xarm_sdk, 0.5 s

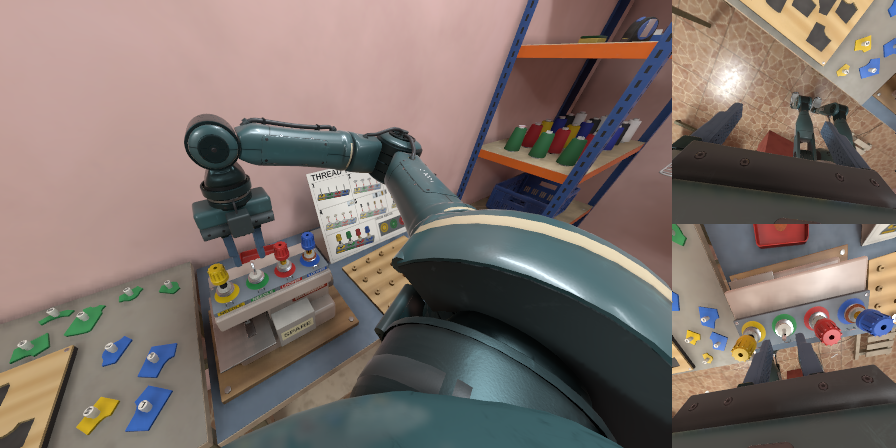R 402 -199 1038, -1 1 -100, -34 -94 0, 33. L 323 329 1112, 0 0 -100, 0 -100 0, 110. Base. Head -51 37. Camera 84 -67 1340, 50 -62 -60, -78 -63 0
right.set_servo_cartesian([402.2, -199.1, 1038.2, -179.7, 0.7, -20.1])
right.set_gripper_position(254)
left.set_servo_cartesian([323.2, 329.5, 1111.7, -180.0, 0.0, 0.0])
left.set_gripper_position(850)
base.move(0.0, 0.0, 0.0)
head.move(-51.0, 37.1)

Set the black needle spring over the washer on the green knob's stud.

right.set_servo_cartesian([371.3, -261.9, 1071.1, -180.0, 0.3, -20.1])
right.set_gripper_position(192)
left.set_servo_cartesian([323.1, 329.5, 1111.8, -180.0, 0.0, 0.0])
head.move(-50.9, 37.1)
